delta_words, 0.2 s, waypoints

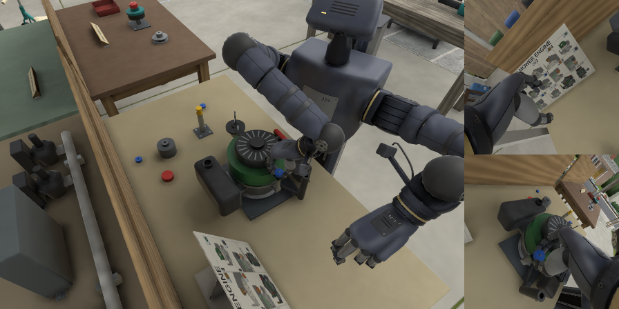R 113 684 505, 0 100 1, -83 0 56, 19, tips 15 29 124, 24 62 125, 6 63 125, -10 42 56, -22 41 51. L 225 567 222, 0 100 0, 91 0 42, 58, tips 15 -10 125, 24 -83 126, 6 -83 125, -10 -40 66, -22 -39 60. Base. Camera 1639, -3 76 65, 100 4 0

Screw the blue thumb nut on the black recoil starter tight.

R right 1 tipnear 1 cw 9 close 14t501506499i500497500m500497500r499500500l501500500 L right 1 away 1 tipaway 0t500500500i500500500m500499500r500500500l500500500 B500500500
